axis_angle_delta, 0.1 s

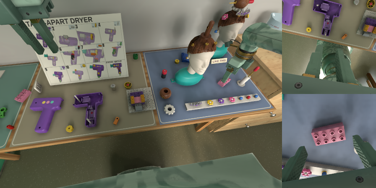R 506 -517 58, -11 -5 -99, 47 -88 0, 82. L 442 174 354, 0 0 -100, 1 -100 0, 23. Base. Head -9 57. Camera 157 -11 546, 53 -8 -84, -15 -99 0

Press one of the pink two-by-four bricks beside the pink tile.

right position: 0.1 0.1 -0.8; rotation: -0.14 -0.99 -0.07 0.4
left position: 0.0 0.0 0.0
base: 0.0 0.0 0.0
